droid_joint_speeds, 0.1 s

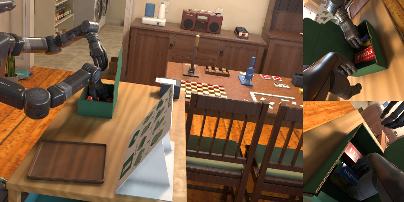R joints 86 12 -70 78 83 -66 -35, 560 83 35, 21 1 -98, -2 100 0, 27, tips 14 25 124, 21 68 125, 4 67 125, -12 67 121, -28 64 109. L joints 77 60 -40 100 95 -84 -39, 523 292 144, 23 8 -97, -35 94 0, 30, tips 15 -24 124, 21 -69 126, 4 -69 125, -12 -70 121, -27 -72 109. Torso joints 182. Base. Camera 772 -1620 779, 2 93 -38, 99 2 12

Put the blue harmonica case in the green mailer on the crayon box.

[0.00, 0.00, 0.00, 0.00, 0.00, 0.00, 0.00, 0.73, 0.000, -0.117, 0.030, 0.001, 0.061, 0.013, -0.003, 0.050, 0.014, 0.000, 0.012, 0.001, 0.000, 0.000, 0.000, 0.00, 0.00, 0.00, 0.00, 0.00, 0.00, 0.00, 0.69, 0.000, 0.000, 0.000, 0.000, 0.000, 0.000, 0.000, 0.000, 0.000, 0.000, 0.000, 0.000, 0.000, 0.000, 0.000, 0.000, 0.000, 0.000, 0.00]
